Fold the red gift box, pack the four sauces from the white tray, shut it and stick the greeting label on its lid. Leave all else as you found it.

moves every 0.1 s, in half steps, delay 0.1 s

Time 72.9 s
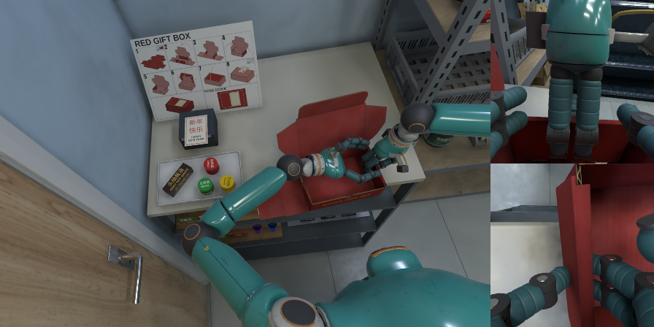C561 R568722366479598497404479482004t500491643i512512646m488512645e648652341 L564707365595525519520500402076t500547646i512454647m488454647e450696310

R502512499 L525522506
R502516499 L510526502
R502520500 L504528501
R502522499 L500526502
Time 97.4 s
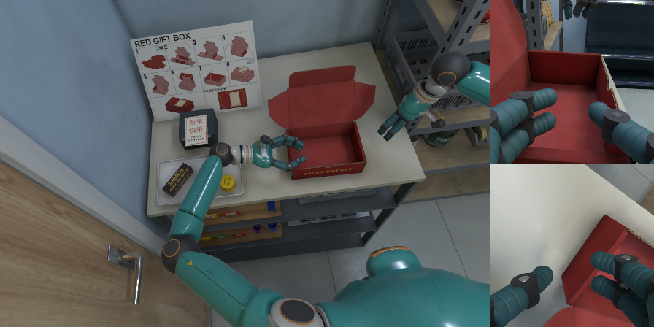C561 R580697382478598504434489426032t500475645i512524647m488524647e653656339 L513712374597524511511502401026t500522646i512479646m488479647e437693296

L498540500e509526498
R499504504500498500500 L498538500
R499500504500500500500
R499500504
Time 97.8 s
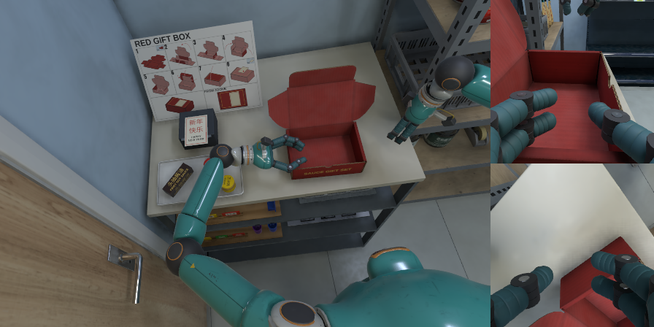C561 R582697382482598507445495417032t500475645i512524647m488524647e654656339 L513713374596524512511505401026t500522646i512479646m488479646e437695296

L496536499488500499500
hold
hold
R497498505
R496496507
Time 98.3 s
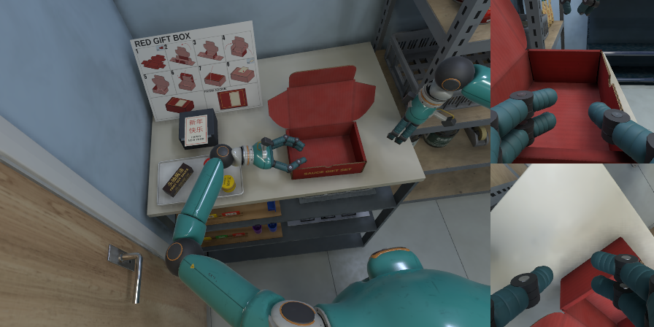C561 R582697382482598507444496417032t500475645i512524647m488524647e653656339 L513713374596524512511506401026t500522646i512479646m488479646e437695296

hold
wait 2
L498540500
L498544500e510524500
L496544499e511526498
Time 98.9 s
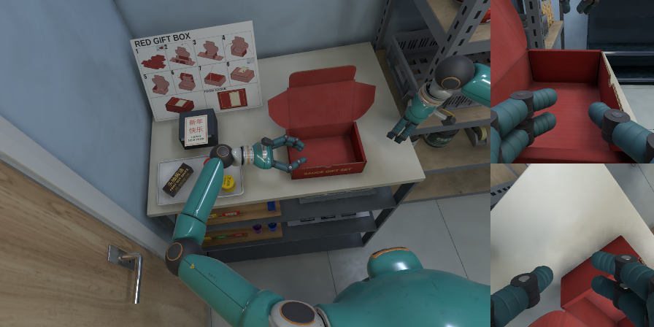C561 R582697382482598507444496417032t500475645i512524647m488524647e653656339 L513713374596524512511507401026t500522646i512479646m488479646e438695296

hold
hold
Lm500500501
L496540499
L498518501492500500500
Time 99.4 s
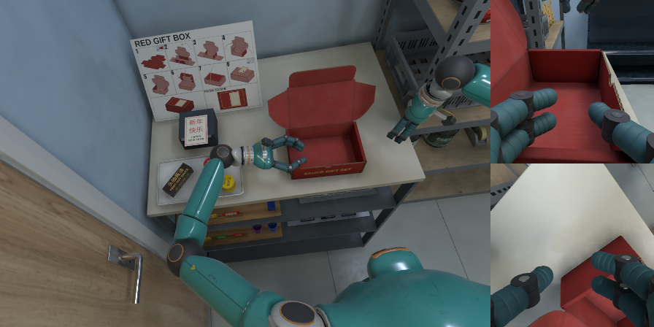C561 R582697382482598507444496417032t500475645i512524647m488524647e653656339 L513713374596524512511507401026t500522646i512479646m488479647e438696296

L500494502498500501500t500504499i500496500m500496500
L496466501492500500500t500512500i500487501m500486500
L484444498484502506500t500519500i500480501m500477500
L455448498484502533500i500484500m500482499
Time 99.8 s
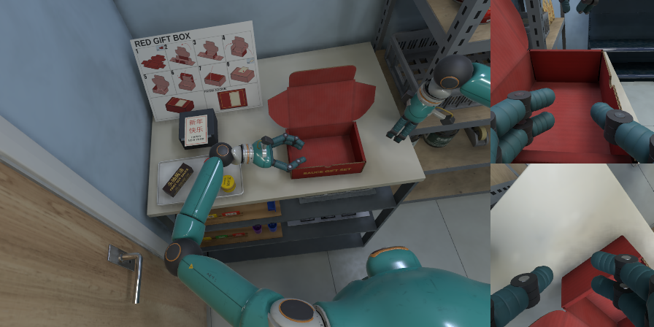C561 R581696383482598507445496417032t500475645i512524647m488524647e653656339 L511706375595529511511503401047t500533646i512469647m488468647e436691296

L425470503487500563500m500491499
L404482504488500577500e490384514
L398492498489500580500e497398512
L400502480491500572500i500499500
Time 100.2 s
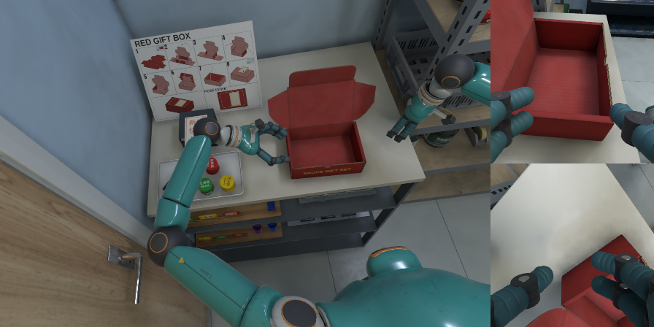C561 R582696383482598507444496417032t500475645i512524647m488524647e653656339 L494701375572569508510500401065t500542646i512460647m488459646e433667299

L402514462492500566500
L404516452493500562500
L407520449494500558500
L405522450492500558500
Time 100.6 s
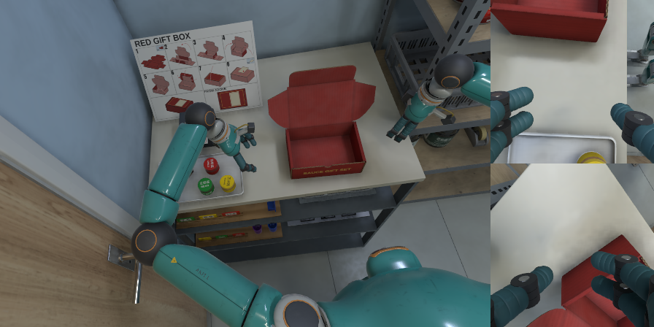C561 R582696383482598507444496417032t500475645i512524647m488524647e653656339 L468704365525597504511501401066t500542646i512459647m488459646e430658292

L414520455493500554500
L447512473496500534500
hold
L500504500
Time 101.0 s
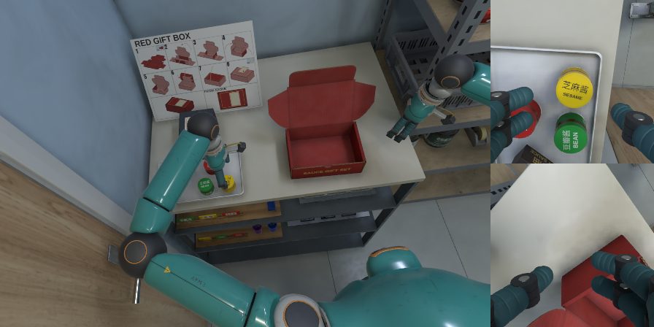C561 R582697383482598507444496417032t500475645i512524647m488524647e653656339 L455707359500600501511501401066t500542646i512459647m488459646e428655289

hold
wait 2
L500502498
L500504498
hold
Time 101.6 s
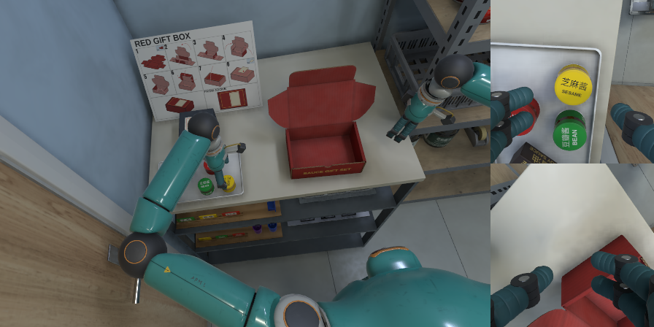C561 R582697383482598507444496417032t500475645i512524647m488524647e653656339 L455707358500600501511501401066t500542646i512459647m488459646e428655289

hold
hold
L502522499
L502544499t500498500i500502500m500503500
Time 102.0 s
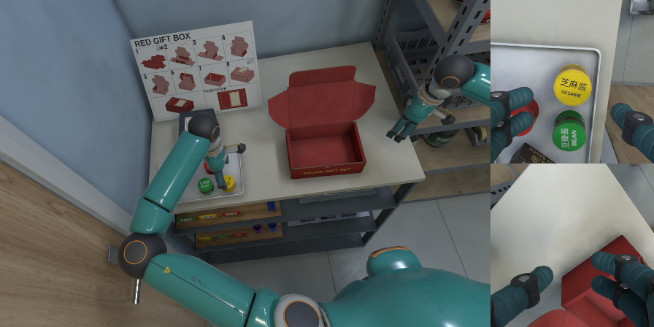C561 R582697383482598507444496417032t500475645i512524647m488524647e653656339 L455709358500600501511501401066t500542646i512459647m488459646e428655289

L502556499t500495499i500504500m500504500e500512502
L502554500t500497500i500503500m500503500
L500542500t500495500i500505500m500505500
L500532500t500495500i500505500m500505500
